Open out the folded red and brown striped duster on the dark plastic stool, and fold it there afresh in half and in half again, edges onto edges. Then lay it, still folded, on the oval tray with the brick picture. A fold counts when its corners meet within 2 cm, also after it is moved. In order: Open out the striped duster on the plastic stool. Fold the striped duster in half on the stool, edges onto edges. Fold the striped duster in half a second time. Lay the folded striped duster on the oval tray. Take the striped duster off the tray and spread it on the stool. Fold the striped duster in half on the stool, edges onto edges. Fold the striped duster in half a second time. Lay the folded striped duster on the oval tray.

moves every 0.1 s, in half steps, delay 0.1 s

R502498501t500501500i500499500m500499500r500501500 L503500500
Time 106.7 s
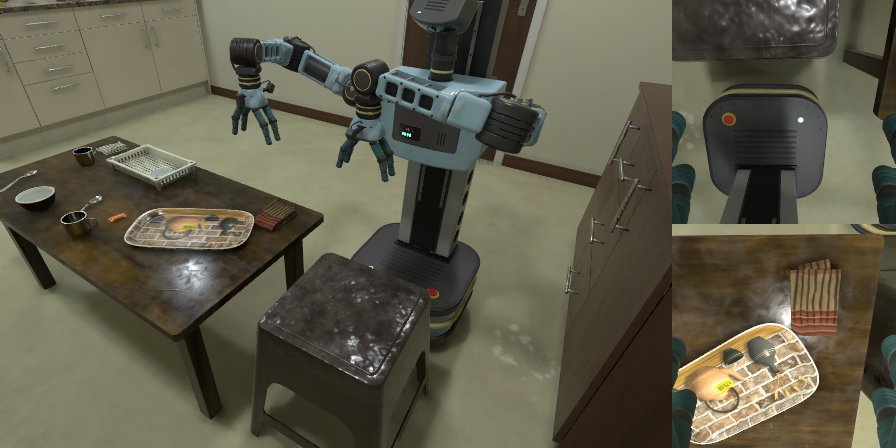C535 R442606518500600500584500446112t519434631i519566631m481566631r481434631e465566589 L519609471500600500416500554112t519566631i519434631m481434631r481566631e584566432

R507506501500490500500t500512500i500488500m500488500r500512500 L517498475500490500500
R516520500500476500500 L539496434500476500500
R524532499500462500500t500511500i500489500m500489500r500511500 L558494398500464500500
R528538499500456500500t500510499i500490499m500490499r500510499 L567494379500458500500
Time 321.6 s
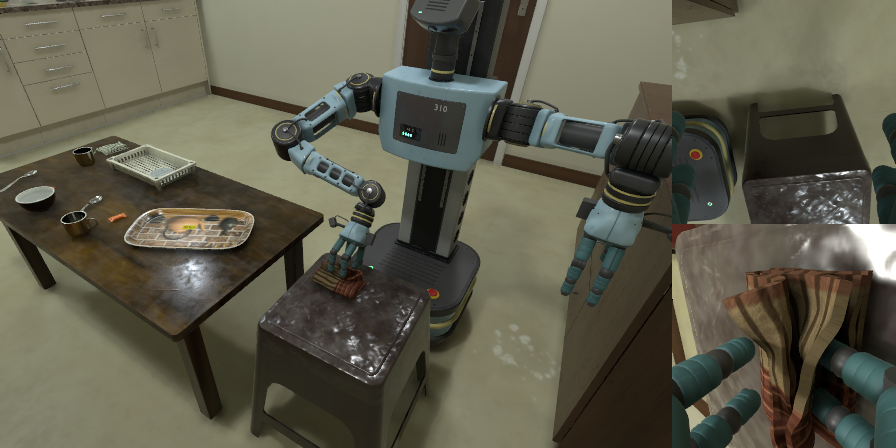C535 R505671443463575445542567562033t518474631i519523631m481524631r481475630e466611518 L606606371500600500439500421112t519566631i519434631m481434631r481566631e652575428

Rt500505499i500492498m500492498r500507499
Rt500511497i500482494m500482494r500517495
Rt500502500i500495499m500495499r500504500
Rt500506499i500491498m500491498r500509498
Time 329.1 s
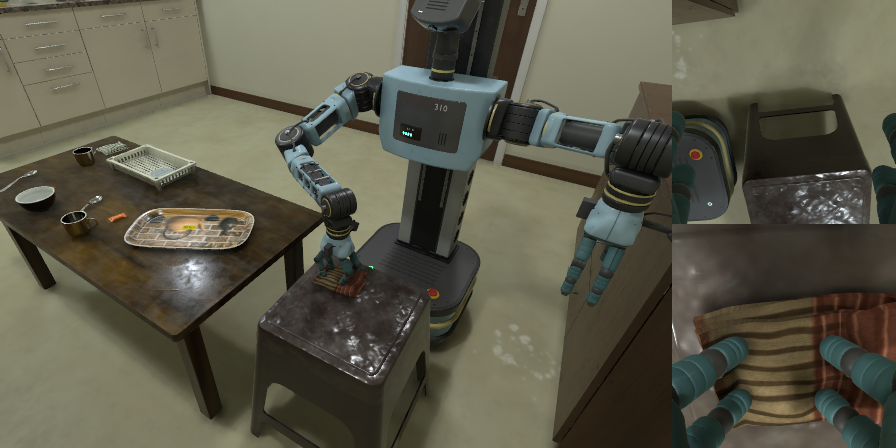C535 R502675444500600500583500444042t519471631i519529631m481527631r481471631e470613514 L606606371500600500439500421112t519566631i519434631m481434631r481566631e652575428

Rt500504500i500495500m500495500
Rt500505500i500495500m500495500r500505500
Ri500495500m500495500r500505500
Rt500505500i500495500m500495500
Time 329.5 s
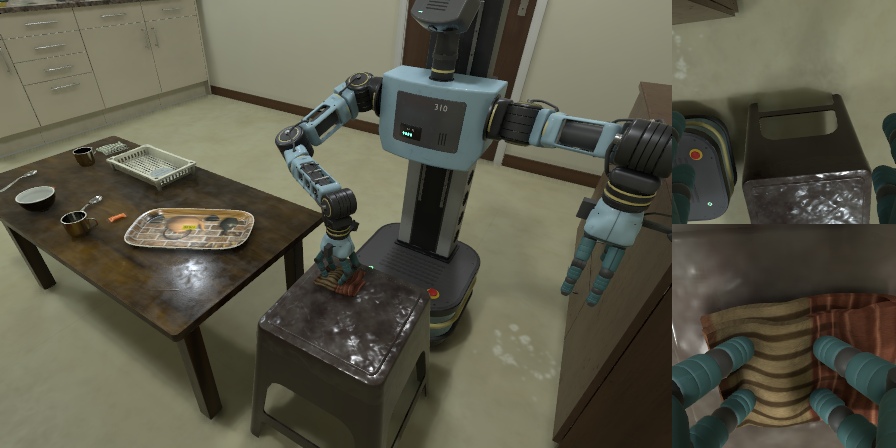C535 R502675444500600500583500444031t519477631i519524631m481523631r481474631e470613514 L606606371500600500439500421112t519566631i519434631m481434631r481566631e652575428

Rt500505500i500495500m500495500r500505500
Rt500505500i500494500m500495500r500505500
Rt500505500m500495500
Rt500505500i500494500m500494500r500505500
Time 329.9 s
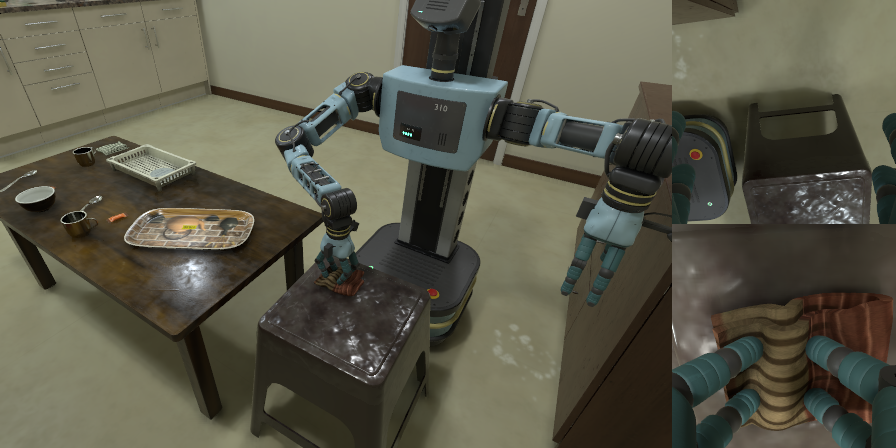C535 R502675444500600500583500444022t519481631i519519631m481520631r481477631e470613514 L606606371500600500439500421112t519566631i519434631m481434631r481566631e652575428

Rt500505500i500494500m500494500r500505500
Rt500506500i500494500m500494500r500505500
Rt500506499i500493499m500493499r500500499
R500506503t500507499i500492499m500493499
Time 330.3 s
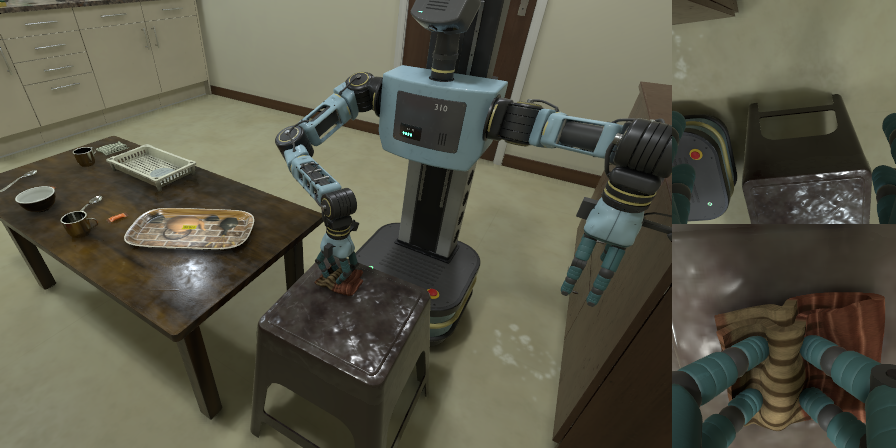C535 R502675444500600500583500444016t519485632i519517632m481517632r481479632e470613514 L606606371500600500439500421112t519566631i519434631m481434631r481566631e652575428

Rt500503499i500492499m500492499
Ri500496498m500497499r500501500
Rt500508497i500488495m500490496r500509498
Rt500513494i500481491m500483492r500517495
R499502504t500516493i500477489m500479490r500521493
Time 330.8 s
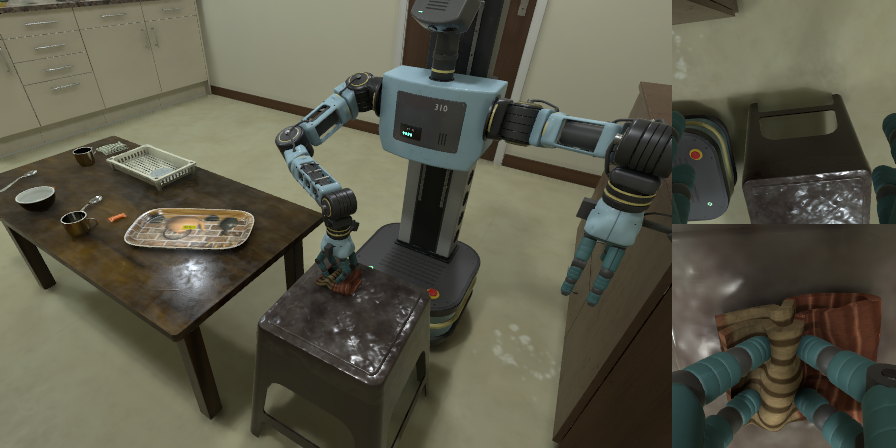C535 R502675444500600500583500444011t518487631i519514632m481512631r481479630e471614514 L606606371500600500439500421112t519566631i519434631m481434631r481566631e652575428

R500484503
R499464502
R499446502
R499440502
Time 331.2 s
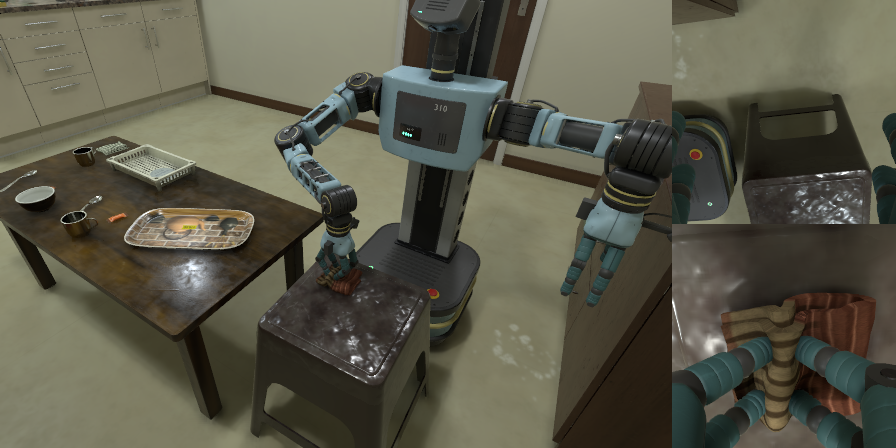C535 R502670444500600500583500445009t518488631i519513631m481509629r481483630e470612513 L606606371500600500439500421112t519566631i519434631m481434631r481566631e652575428

R500456503
hold
hold
hold
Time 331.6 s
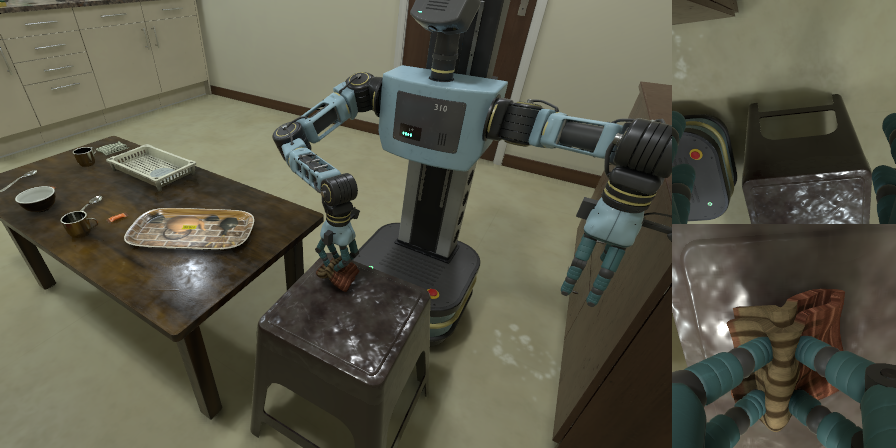C535 R502665444500600500583500444009t518488631i519513631m481509629r481483630e469610513 L606606371500600500439500421112t519566631i519434631m481434631r481566631e652575428

R499498502
hold
R495492503
R483468509
R468444515
R451430523
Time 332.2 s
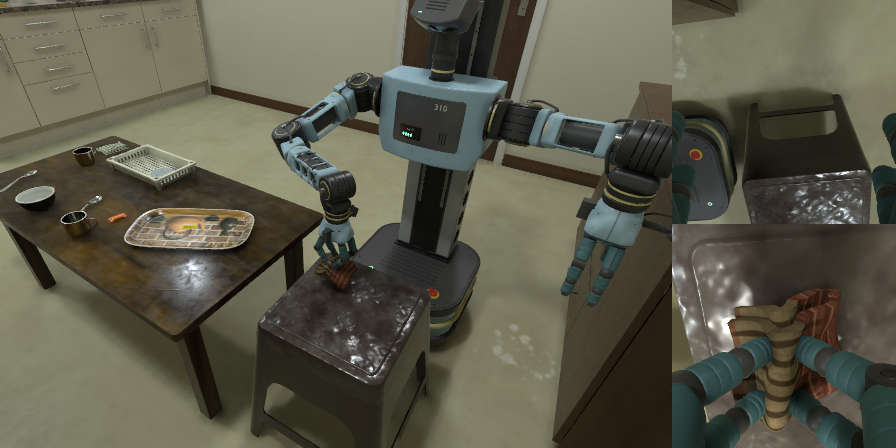C535 R500661445500600500583500445009t518488631i519513631m481509629r481483630e467608515 L606606371500600500439500421112t519566631i519434631m481434631r481566631e652575428

R437432532500498500500
R415446543500492500500e457468555
R396464555500484500500e453470573
R381480561502478501500
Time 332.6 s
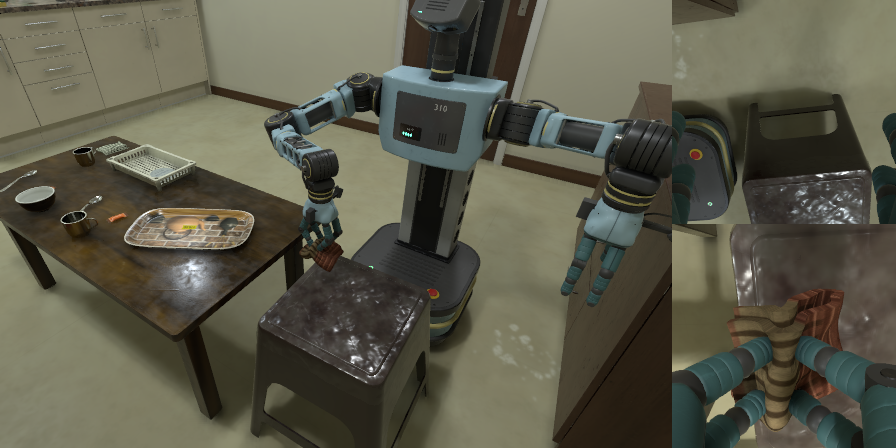C535 R484650453500600499586499449009t518488631i519513631m481509629r481483630e460603523 L606606371500600500439500421112t519566631i519434631m481434631r481566631e652575428

R375490565502476501500
R375496565503478500500
R375496565500478500500
R375496565500478500500
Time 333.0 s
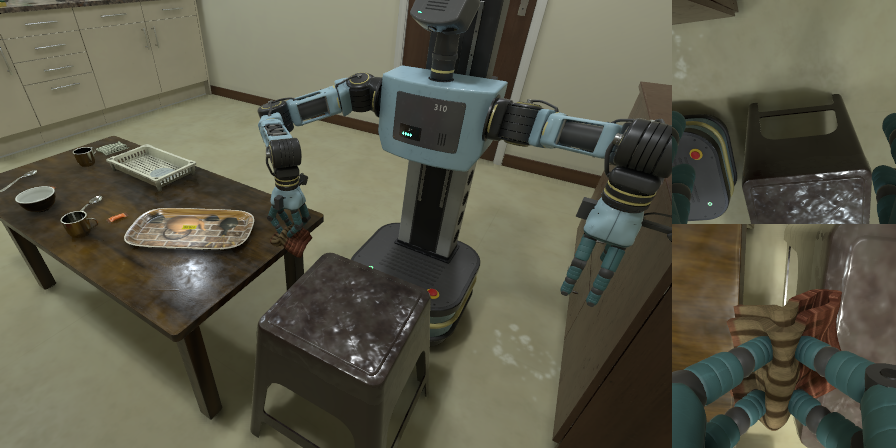C535 R465650462501600500592499460008t519488631i519513631m481508629r481483630e454600538 L606606371500600500439500421112t519566631i519434631m481434631r481566631e652575428

R375496565502476501500
R375496565502478501500
R375496565502478501500
R375496565499478502500
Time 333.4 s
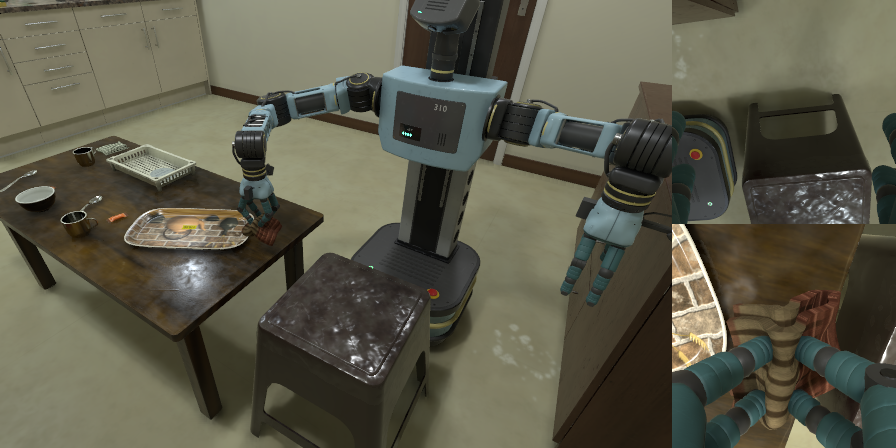C535 R444649473501600500596499472008t519488631i519513631m481508629r481483630e452597549 L606606371500600500439500421112t519566631i519434631m481434631r481566631e652575428

R375496565499476502500
R375496565500476503500e497482523
R378498564500476503500
R384504557500480503500
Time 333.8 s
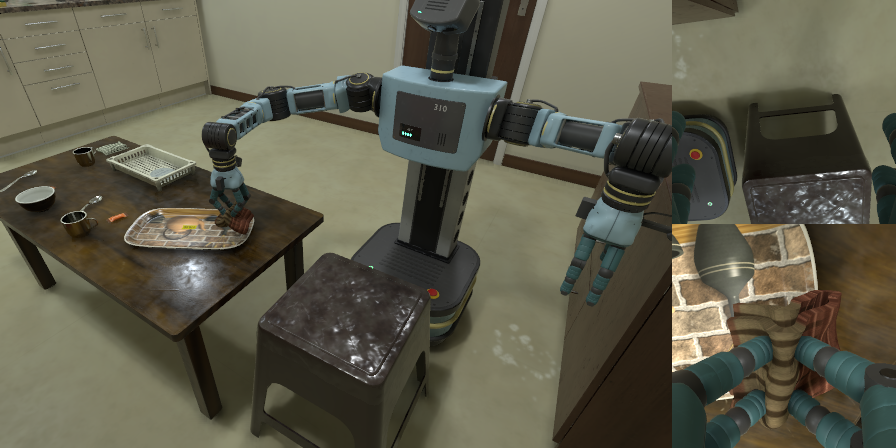C535 R422649484501600500599499486008t519488631i519512631m481508629r481484630e452595555 L606606371500600500439500421112t519566631i519434631m481434631r481566631e652575428

R393514546500484503500
R408524530500490503500
R421532519
R431538510
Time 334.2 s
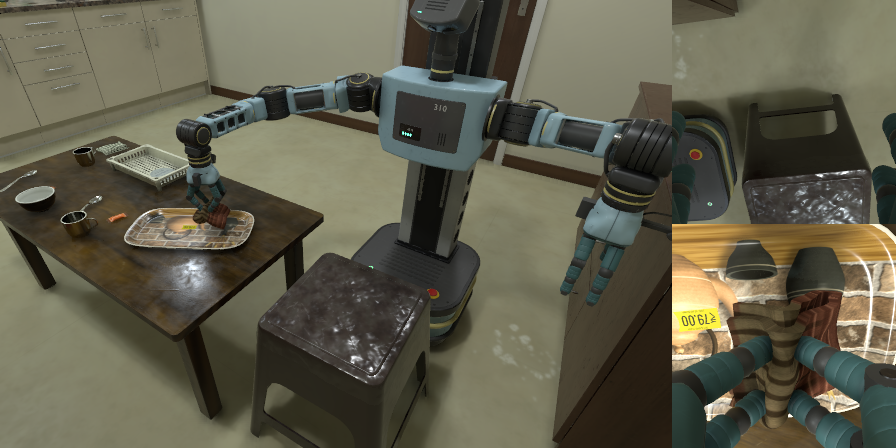C535 R405652491501600500600499493008t519488631i519512631m481508629r481484630e452595551 L606606371500600500439500421112t519566631i519434631m481434631r481566631e652575428

R437542506
R448546502
R460548499
R474548500
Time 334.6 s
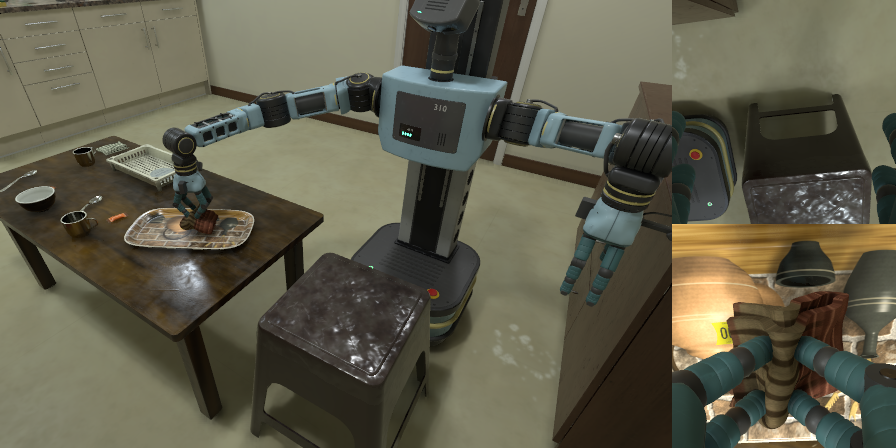C535 R395660492501600500600499493008t519488631i519512631m481508629r481484630e453598541 L606606371500600500439500421112t519566631i519434631m481434631r481566631e652575428

R484544500
R493530499
hold
Rm500486493
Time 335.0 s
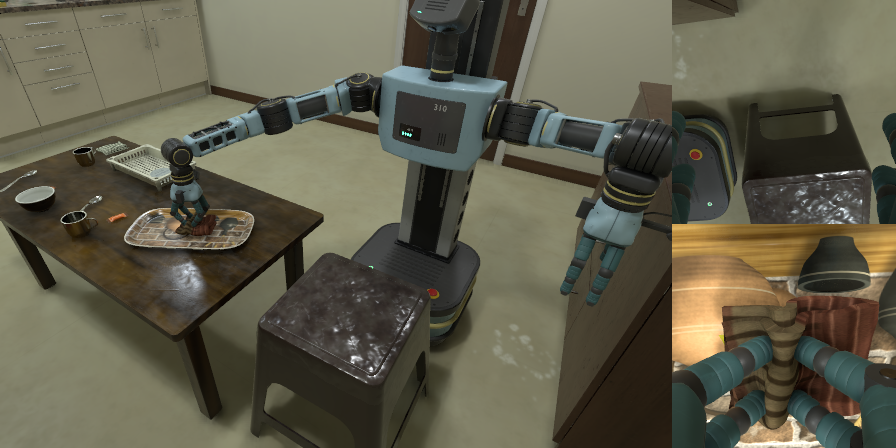C535 R392666492500600500600500493008t519488631i519512631m481508629r481484630e455599535 L606606371500600500439500421112t519566631i519434631m481434631r481566631e652575428

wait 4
Rt500512495i500481491m500487494r500514495
Rt500501498i500494496m500499498r500504498
Rt499485500i500513500m500517502r500489501
Rt499477500i500523500m500527502r500481501
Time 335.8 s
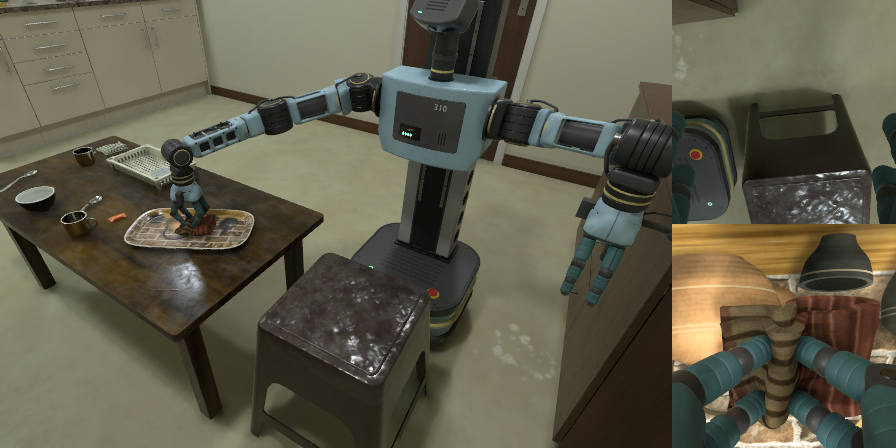C535 R392666492500600500600500493013t519485631i519514630m481511629r481482630e455599535 L606606371500600500439500421112t519566631i519434631m481434631r481566631e652575428

Rt500477500i500525500m500528501r500480501
Ri500517500m500525500r500482501
Rt500495500i500508500m500518499r500487500
Ri500502500m500513499r500490500
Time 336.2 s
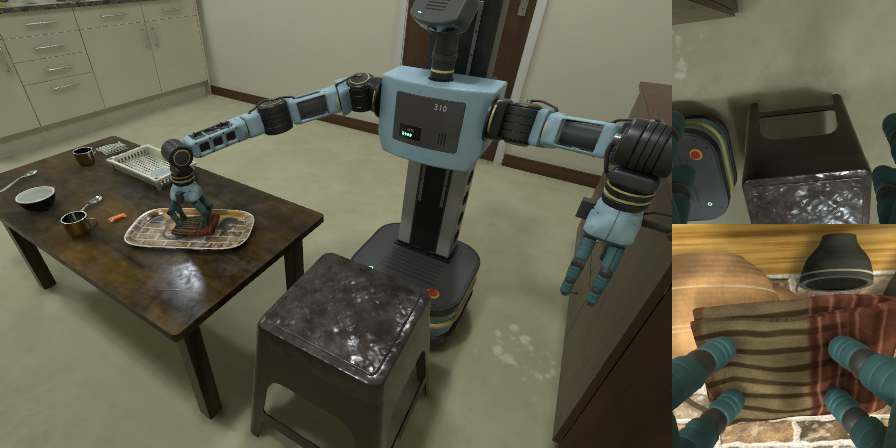C535 R392666492500600500600500493057t519463631i519536631m481539631r481463631e455599535 L606606371500600500439500421112t519566631i519434631m481434631r481566631e652575428

Rm500508499
Rt500502500i500497500m500499500r500501500
Rt500507499i500489499m500486500r500513499
Rt500513498i500480496m500476498r500522497
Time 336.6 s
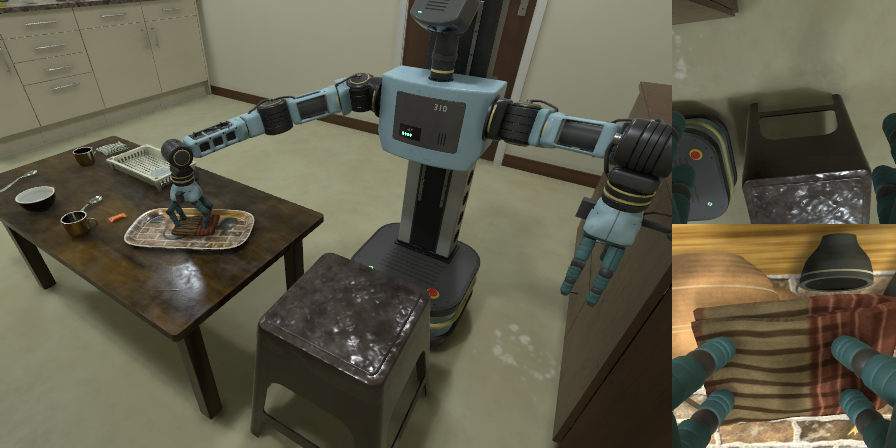C535 R392666492500600500600500493052t519465631i519534631m481541630r481462631e455599535 L606606371500600500439500421112t519566631i519434631m481434631r481566631e652575428

Rt500514497i500479495m500475497r500524496
Rt500510499i500487498m500484498r500515498
Ri500495500m500493500r500507500
Rt500502501i500500502m500499501r500501501
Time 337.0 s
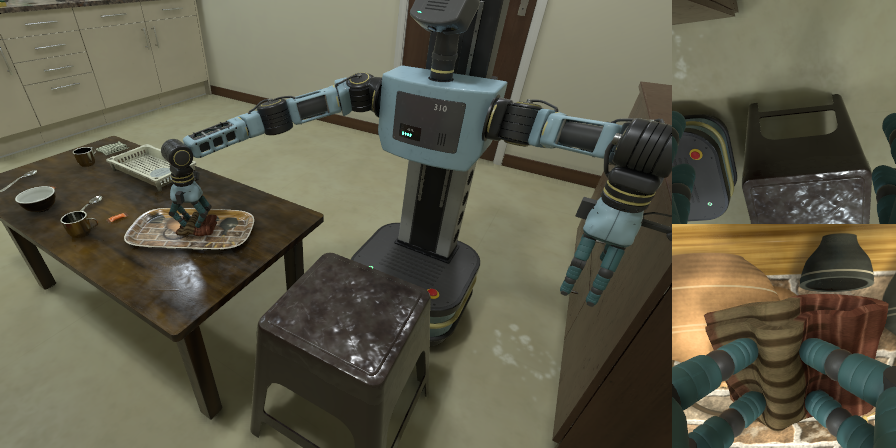C535 R392666492500600500600500493022t519479629i519516628m481521629r481481629e455599535 L606606371500600500439500421112t519566631i519434631m481434631r481566631e652575428

R504498501t500501501i500502502m500501501r500499501
Rm500501501r500499501
Rm500501501r500499501
Rt500500501i500501501m500502501r500499501
Ri500501501
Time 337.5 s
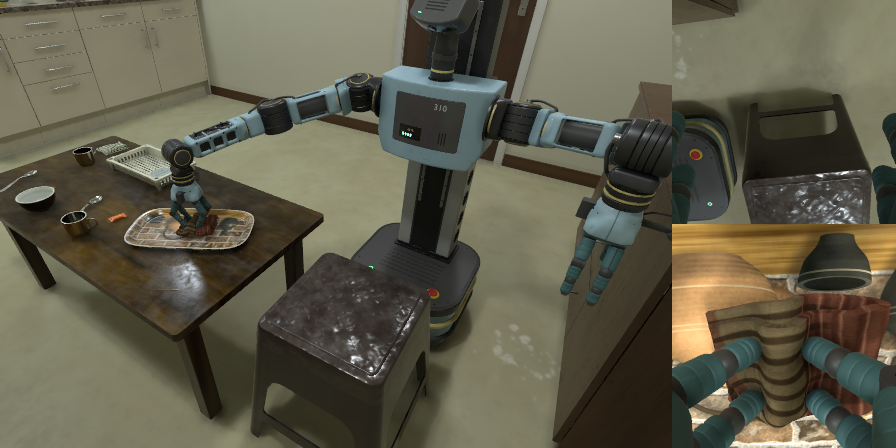C535 R393666492500600500600500493024t519479631i519519631m481523630r481479630e455599536 L606606371500600500439500421112t519566631i519434631m481434631r481566631e652575428

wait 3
Rt500497500i500503500m500503500r500497500
Rt500490501i500512501m500510501r500489501
Rt500484501i500518501m500515501r500483501
Rt500485500i500517500m500514500r500484500
Rm500512500r500486500
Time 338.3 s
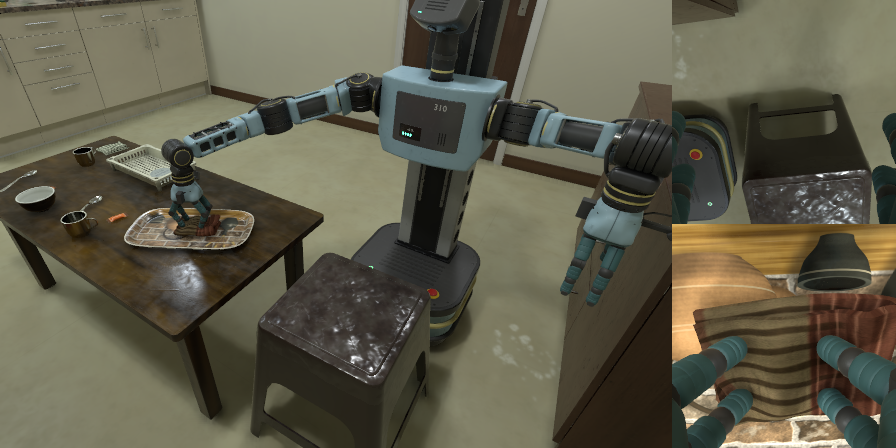C535 R393666492500600500600500493051t519465632i519533632m481534631r481467631e455599536 L606606371500600500439500421112t519566631i519434631m481434631r481566631e652575428

Rm500509499r500489499
Rm500508500
Rr500494500
Rr500496500
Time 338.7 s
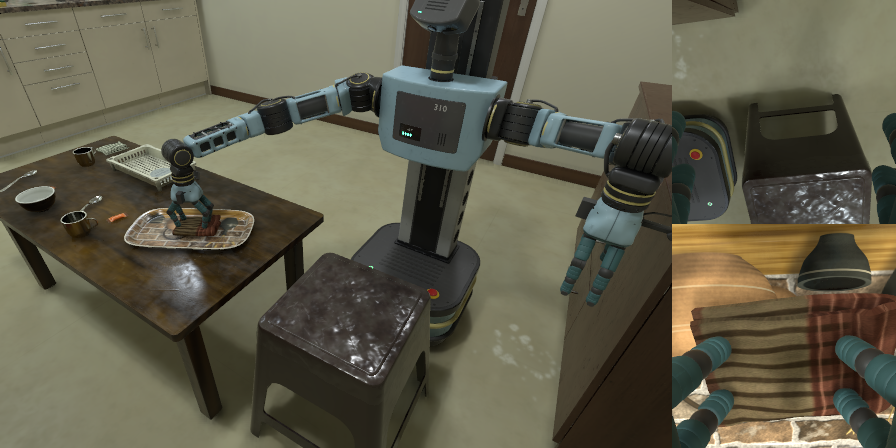C535 R393666492500600500600500493061t519461631i519538631m481542631r481457631e455599536 L606606371500600500439500421112t519566631i519434631m481434631r481566631e652575428

Rm500502500r500498500
hold
Rm500500499r500501500
Rm500499500
Rr500502500
R502484501m500499500r500503500
R503466502m500498500r500503501
R504440508r500503501
R508420516m500498500
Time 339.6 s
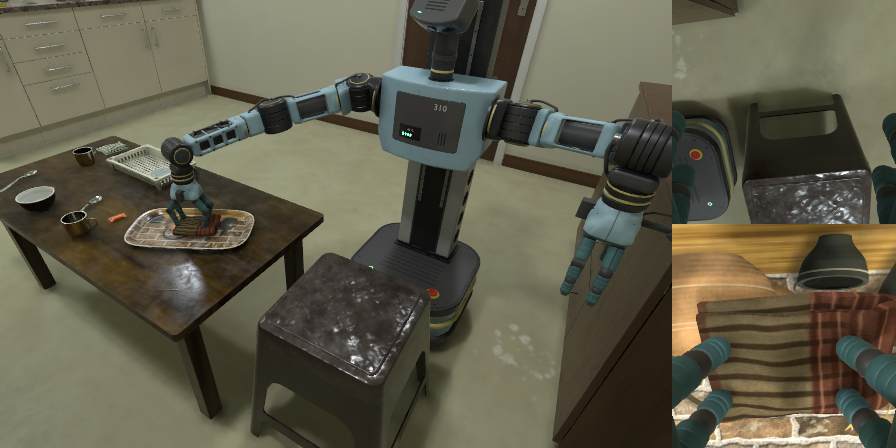C535 R393663492500600500600500493062t519461631i519539631m481541631r481459631e454598538 L606606371500600500439500421112t519566631i519434631m481434631r481566631e652575428

R511406524r500501500
R514398531
R517394534e490462551
R516396535e494460543
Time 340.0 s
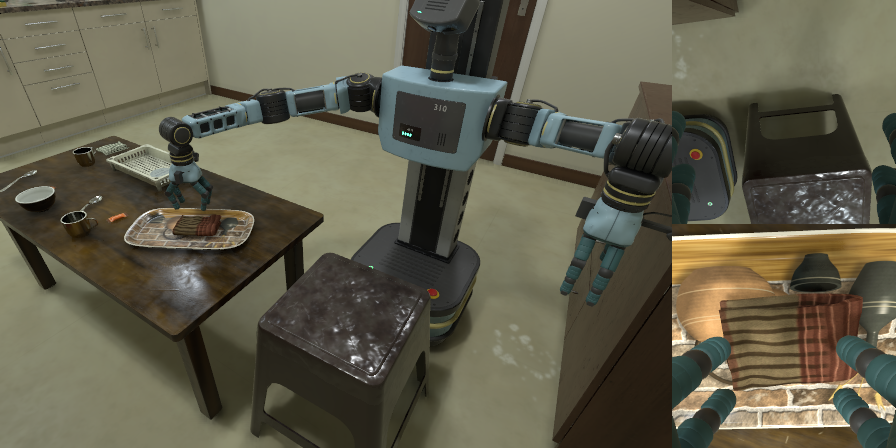C535 R394647496499600500600501493062t519461631i519539631m481540631r481461631e452593548 L606606371500600500439500421112t519566631i519434631m481434631r481566631e652575428

R513422526
R509456515
hold
R502496501
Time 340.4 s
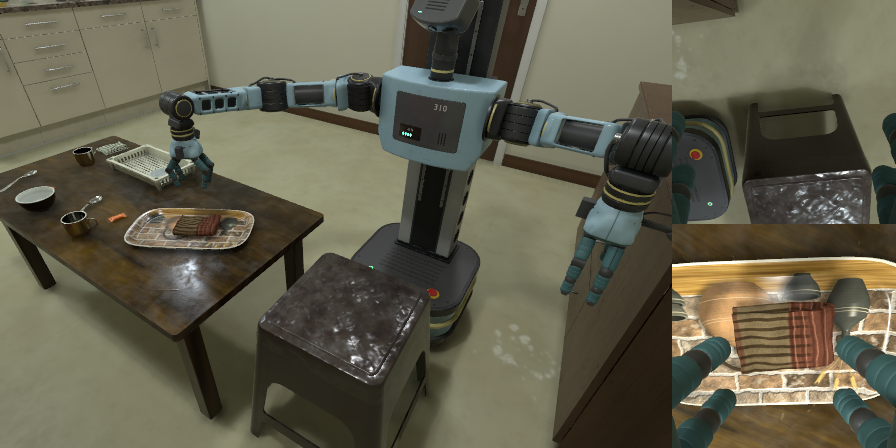C535 R396635499499600500600501493062t519461631i519539631m481540631r481461631e451589552 L606606371500600500439500421112t519566631i519434631m481434631r481566631e652575428

hold
R500498503
R490504525
R475510554
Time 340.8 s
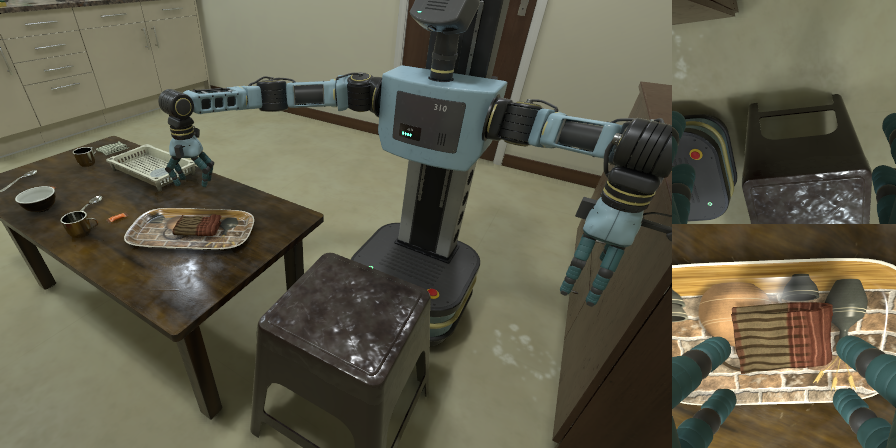C535 R396635500500600500600500493062t519461631i519539631m481540631r481461631e451589553 L606606371500600500439500421112t519566631i519434631m481434631r481566631e652575428

R464514578
R458516589
R460516590
R460516590
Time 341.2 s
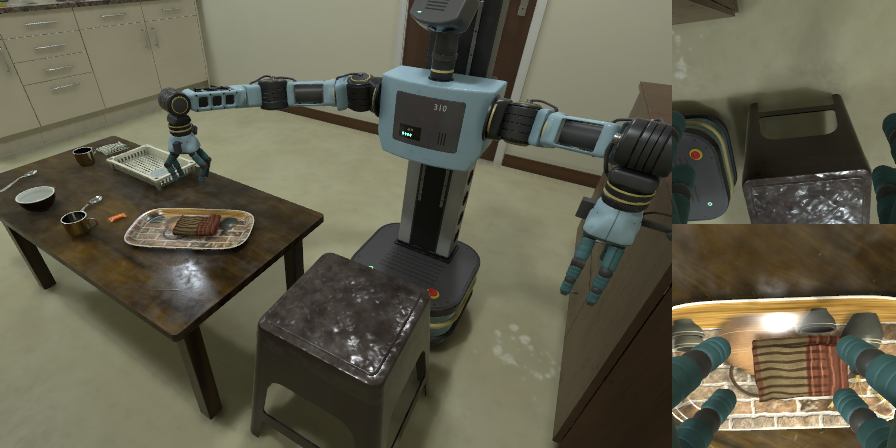C535 R389638514500600500600500493062t519461631i519539631m481540631r481461631e452589558 L606606371500600500439500421112t519566631i519434631m481434631r481566631e652575428

R460516590
R459516588
R471512566
R484504536
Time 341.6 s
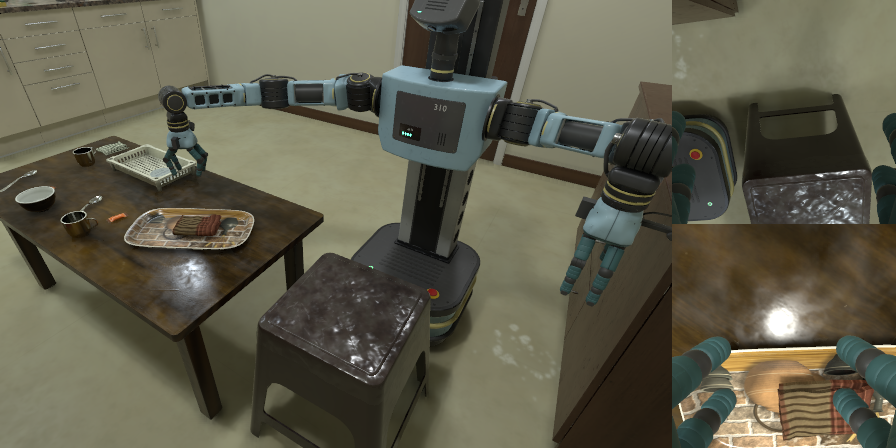C535 R382640529500600500600500493062t519461631i519539631m481540631r481461631e452589560 L606606371500600500439500421112t519566631i519434631m481434631r481566631e652575428

R496500512
hold
hold
R507508508486500502500
R512518514472500501500
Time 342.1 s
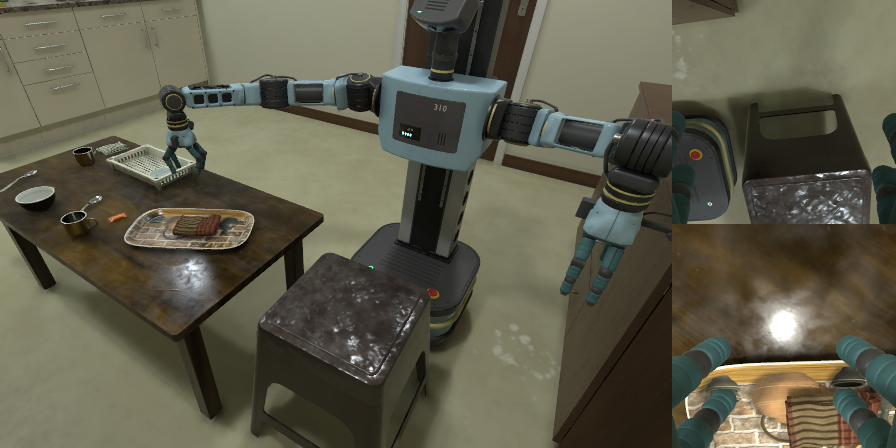C535 R382641530500600500600500493062t519461631i519539631m481540631r481461631e452589561 L606606371500600500439500421112t519566631i519434631m481434631r481566631e652575428

R517524521460500502500
R518524519455500503500
R518524519455500503500
R518524519455500503500
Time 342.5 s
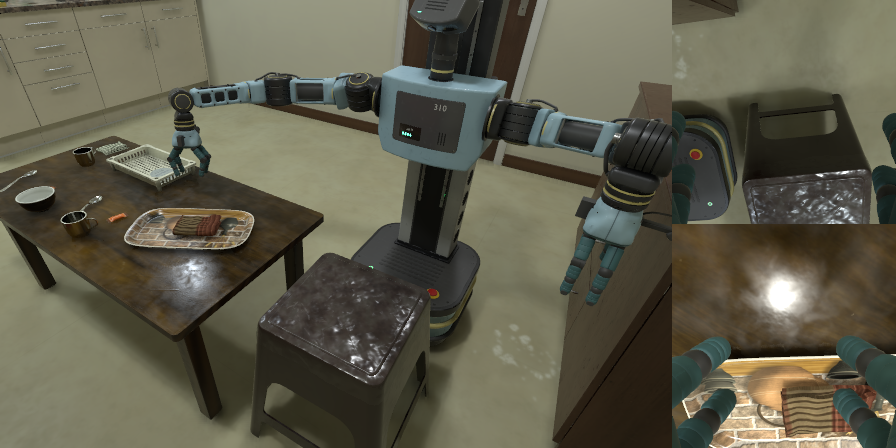C535 R384645532498598478600500493062t519461631i519539631m481540631r481461631e456589576 L606606371500600500439500421112t519566631i519434631m481434631r481566631e652575428

R518524519455500503500
R518522519458500502500
R512514514469500501500
R507506508483500502500
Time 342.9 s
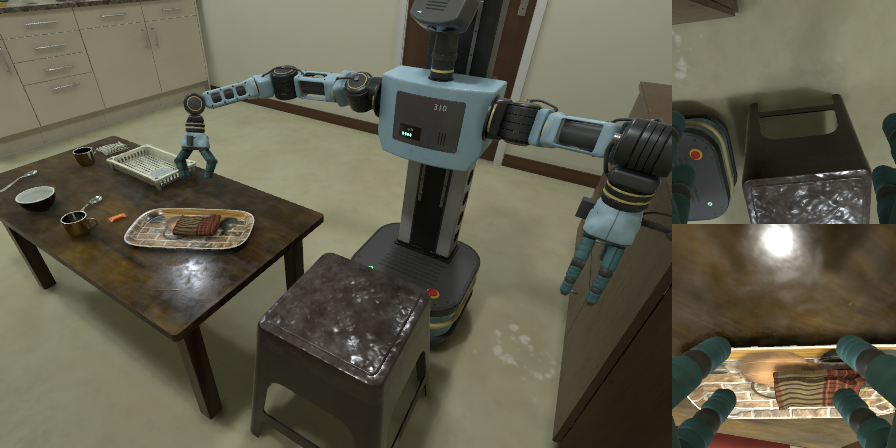C535 R387649535497589454600500494062t519461631i519539631m481540631r481461631e460586585 L606606371500600500439500421112t519566631i519434631m481434631r481566631e652575428

hold
hold
hold
R470490484502502504500
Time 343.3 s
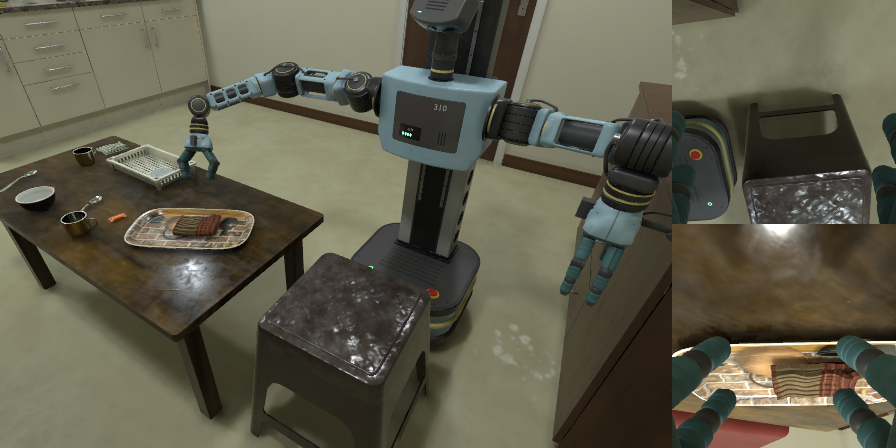C535 R387650535497587450600500493062t519461631i519539631m481540631r481461631e460585585 L606606371500600500439500421112t519566631i519434631m481434631r481566631e652575428

R438482466505504507500
R419478454507506508500
R419480454507506508500
R436484462505506507500
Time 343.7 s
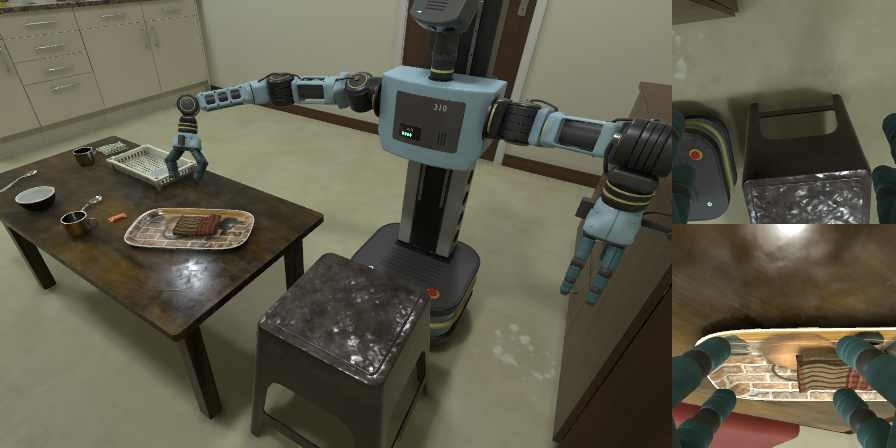C535 R375647529492588453600504491062t519461631i519539631m481540631r481461631e454592570 L606606371500600500439500421112t519566631i519434631m481434631r481566631e652575428

R463488473503504505500
hold
hold
hold
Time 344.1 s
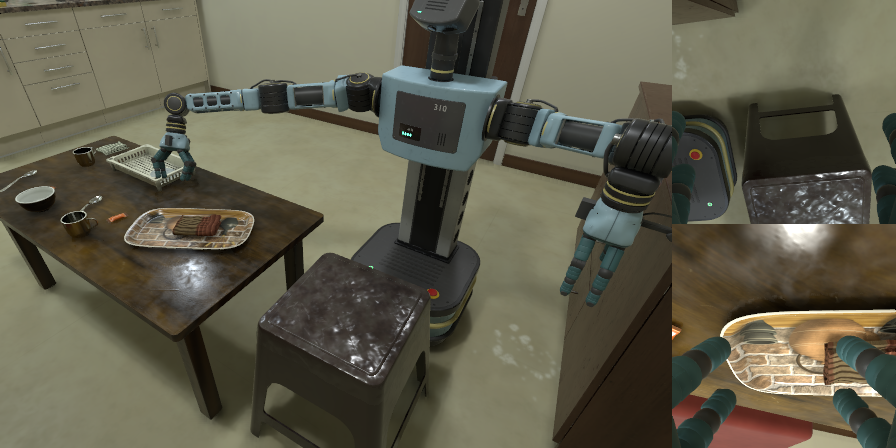C535 R370646526490588454599506490062t519461631i519539631m481540631r481461631e452592557 L606606371500600500439500421112t519566631i519434631m481434631r481566631e652575428

hold
hold
hold
hold
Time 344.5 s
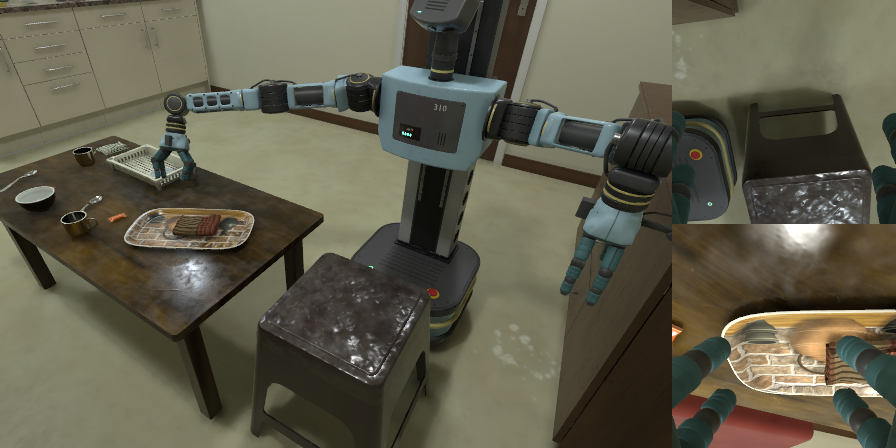C535 R370646526490588454599506490062t519461631i519539631m481540631r481461631e452592557 L606606371500600500439500421112t519566631i519434631m481434631r481566631e652575428

hold
hold
hold
hold
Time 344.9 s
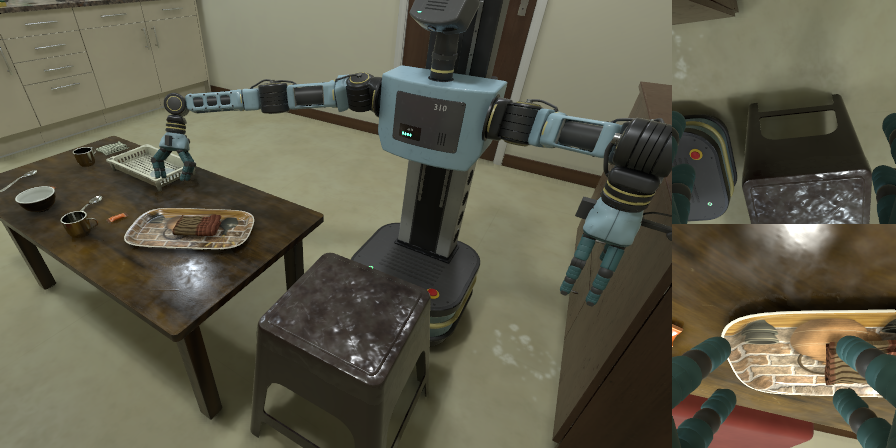C535 R370646526490588454599506490062t519461631i519539631m481540631r481461631e452592557 L606606371500600500439500421112t519566631i519434631m481434631r481566631e652575428

hold
hold
hold
hold
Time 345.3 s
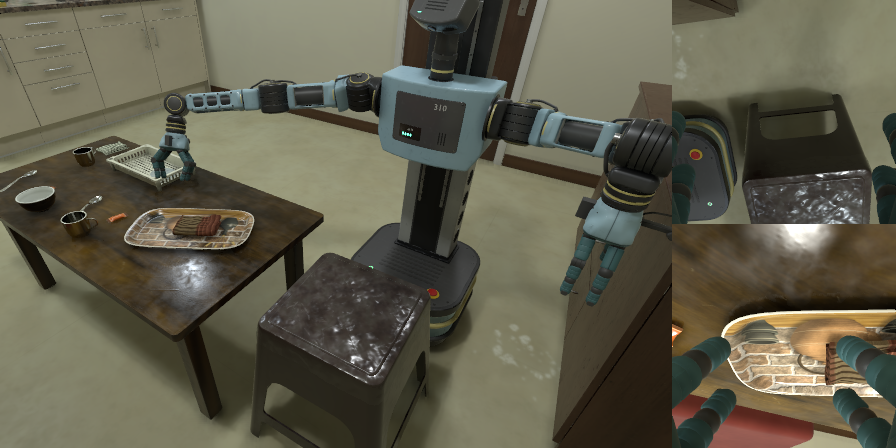C535 R370646526490588454599506490062t519461631i519539631m481540631r481461631e452592557 L606606371500600500439500421112t519566631i519434631m481434631r481566631e652575428

done
